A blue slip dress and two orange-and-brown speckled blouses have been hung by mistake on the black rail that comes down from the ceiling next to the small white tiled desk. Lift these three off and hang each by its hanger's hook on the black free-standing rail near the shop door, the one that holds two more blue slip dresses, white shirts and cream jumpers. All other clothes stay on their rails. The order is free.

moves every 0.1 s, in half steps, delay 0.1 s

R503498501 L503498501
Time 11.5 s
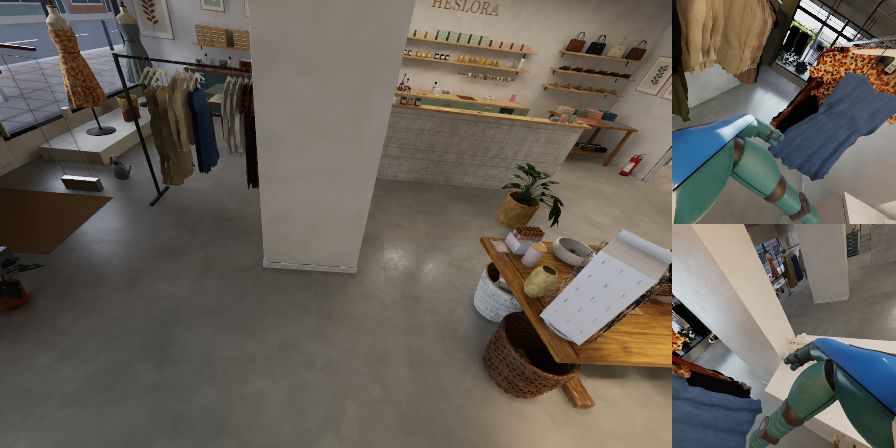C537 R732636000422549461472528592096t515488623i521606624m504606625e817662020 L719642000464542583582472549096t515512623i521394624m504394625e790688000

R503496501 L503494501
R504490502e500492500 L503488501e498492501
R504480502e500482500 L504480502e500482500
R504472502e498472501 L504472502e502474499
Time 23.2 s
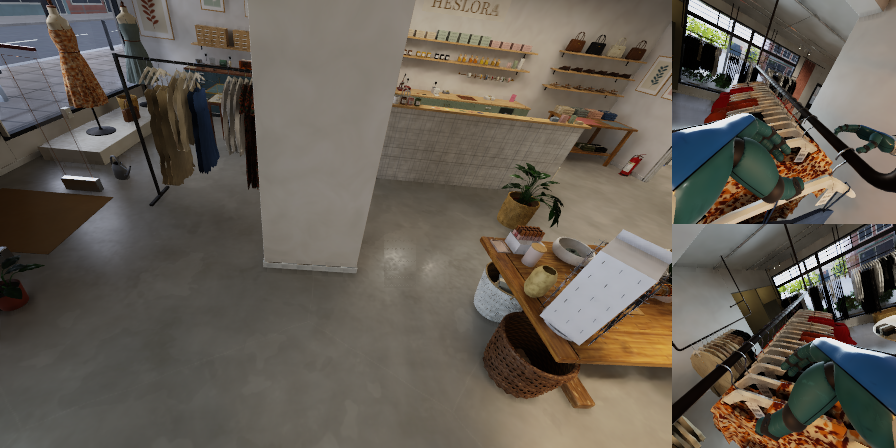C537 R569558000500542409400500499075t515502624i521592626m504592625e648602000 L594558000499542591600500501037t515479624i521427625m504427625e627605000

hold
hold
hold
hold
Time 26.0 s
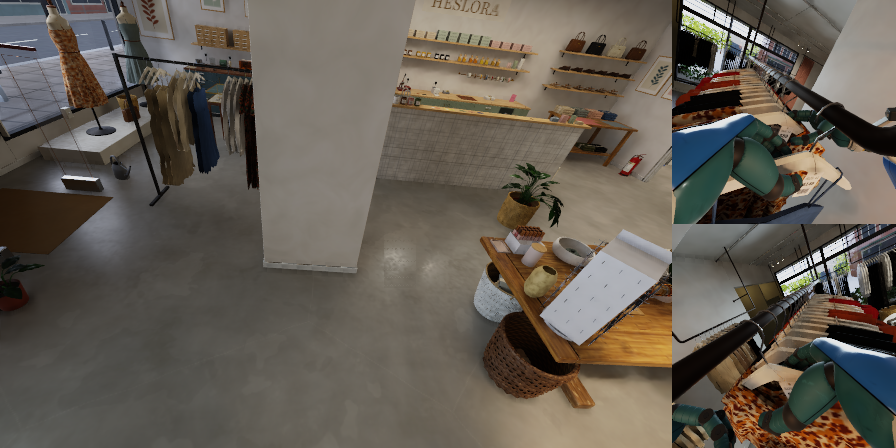C537 R568575000501542409400500499062t515509624i521586626m504586625e649607000 L592575000499542591600500501026t516475624i521432625m504434625e619609000

Rt500505500i500496500m500501500 Li500504500m500505500
Rt500504500i500496500 Lt500497500i500504500m500505500
Rt500504500i500495500 Lt499497500i500504500m500505500
Rt500504500i500499500 Lt499497500i500504500m500505500
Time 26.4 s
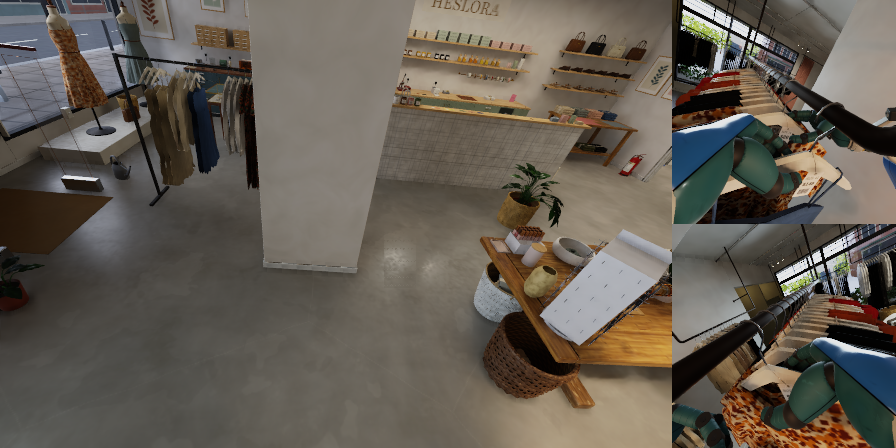C537 R568575000501542409400500499054t515515624i521581626m504585625e649607000 L592575000499542591600500501017t515471624i521438625m504441625e619609000

Rt500504500i500501500 Lt500497500i500504500m500505500
Rt500504500 Lt500496500i500504500m500505500
Ri500501500 Li500504500m500503500
Rt500503500 Lt500501500i500504500m500500499
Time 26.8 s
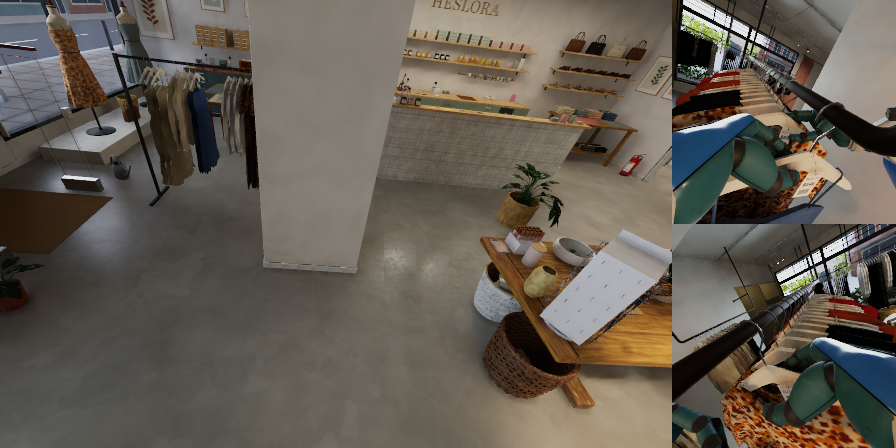C537 R568575000501542409400500499050t516519624i521582626m504586625e649607000 L592575000499542591600500501009t515468624i521443625m504446626e619609000

Rt500503500 Li500505500
Ri500497500m500498500 Li500505500
Rt501513497i500490499m500494499 Lt501493498i500504498m500503499
Rt502525493i499481497m500489498 Lt502478493i499511494m500507497
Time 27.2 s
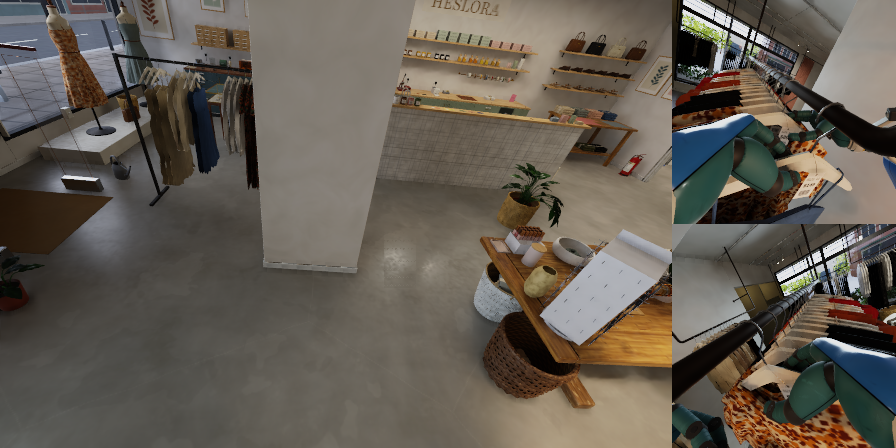C537 R568575000501542409400500499046t516522624i521581626m504585625e649607000 L592575000499542591600500501009t515470624i521446626m504445625e619609000

R505496497t503531489i499477495m500488498 Lt504467486i498518490m501511495
Rt502521492 Lt504466484i498520489m501511494
Rt501518492i500483495m500489498 Lt504467485
Rt501517493i500482494 Lm500512494
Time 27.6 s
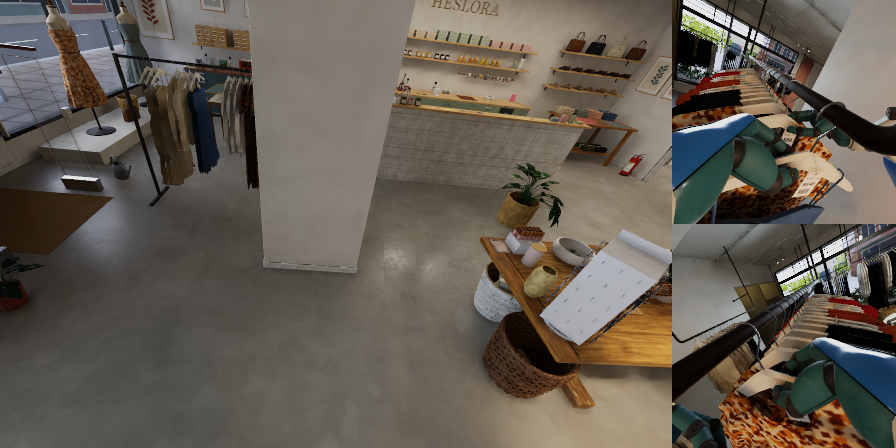C537 R568575000501542409400500499010t517544619i520567624m504570623e649607000 L592575000499542591600500501004t516465623i522447624m505447625e619609000

Rt502516493i500480494m500493499
Rt503518492i499479493m500493499 Lt504469485i497520490
L508496497500498500500
Rt503520491i499479493m500492498
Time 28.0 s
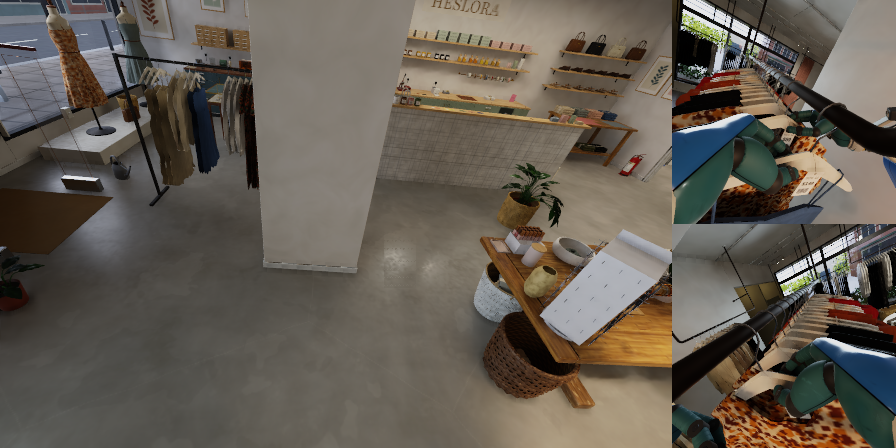C537 R568575000501542409400500499008t516544620i520566624m504567624e649607000 L592575000499542591600500501003t515464623i522447625m505447625e619609000

Ri500478492 L507496496500500500500
Rt504521490
hold
hold
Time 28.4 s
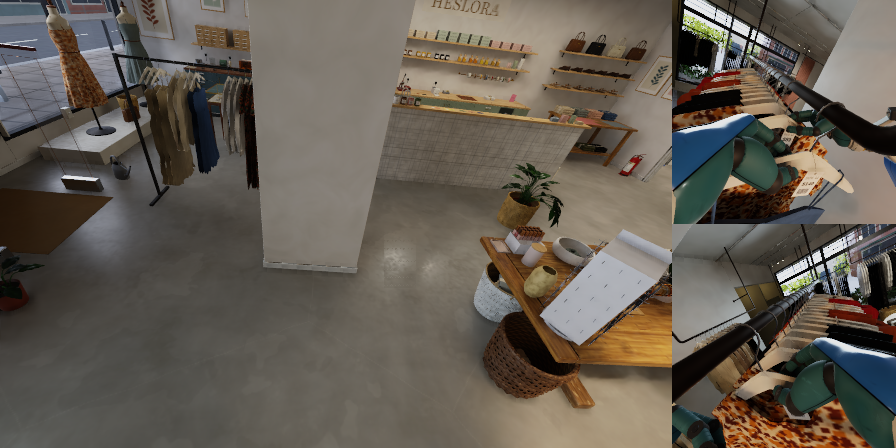C537 R568575000501542409400500499007t516544620i520566625m504567624e649607000 L592575000499542591600500501002t515464623i522447625m505447625e619609000

hold
Rt504522489i500477491m501492497 L504494495
hold
hold
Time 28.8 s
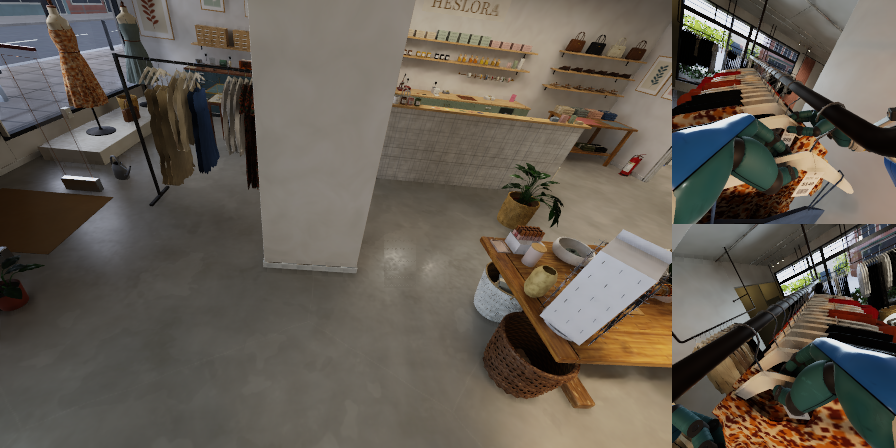C537 R568575000501542409400500499007t516544620i521566625m504567624e649607000 L592575000499542591600500501002t515464623i522447625m505447625e619609000

hold
R506490494 L506488494t504470486m500513493
R506482494 L506482494
R507474496500502500500 L507474496
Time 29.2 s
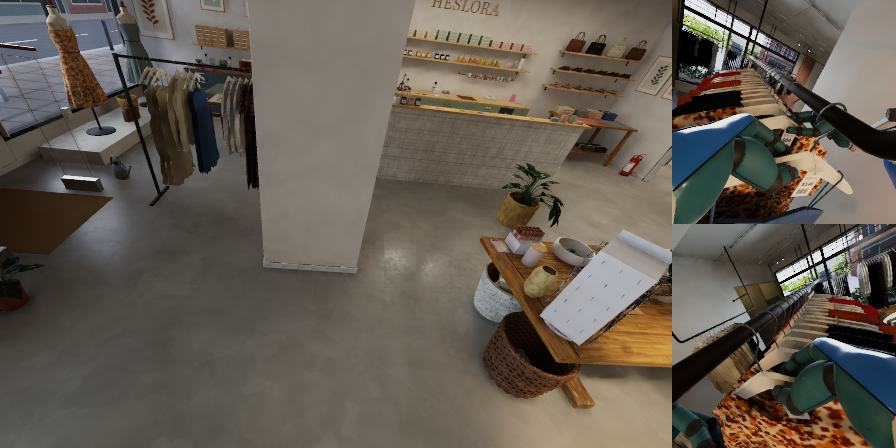C537 R568574000501542409400500499008t516544621i521566625m505567624e649606000 L592574000499542591600500501002t516465623i522447624m508447625e619608000

R508470497 L507470496
R507470500 L507470500
R506470506 L507472507
R506472510 L506474510t504469485m496514491
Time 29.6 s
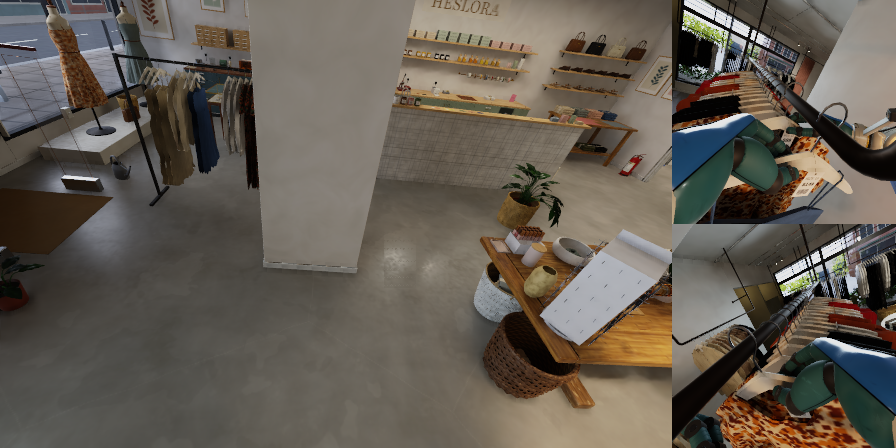C537 R568569000501542409400500499008t516544621i521565625m505567624e648605000 L592569000499542591600500501003t516465623i522447624m509447625e620606000

R506474513 L506474513
R505476516 L505476516
R504476518 L506478517
R506482525 L505488523
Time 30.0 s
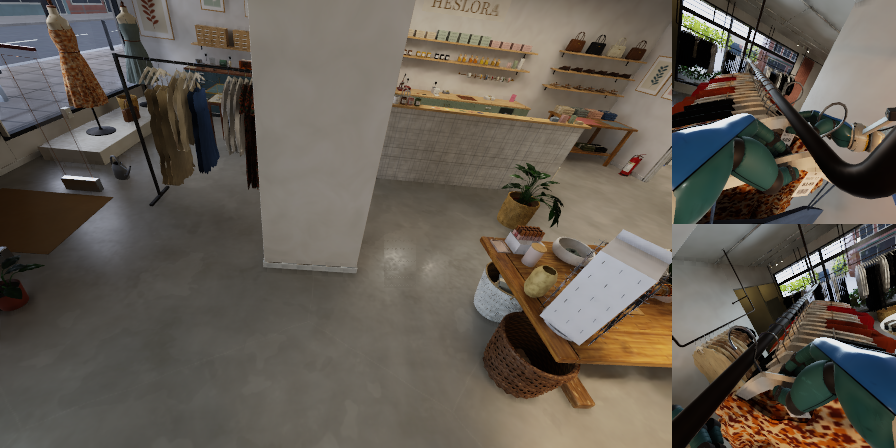C537 R568564000501542409400500499008t516544621i521565625m505567624e647603000 L592564000499543590600500501003t516465623i522447624m508447625e620602000

R506488529 L505498530e500492523
R505496535 L507510534e498498520
R507506534t505523488i499478492m500491497 L507520531t505469485i498519490e493506516
R506528522 L508540521e487520501
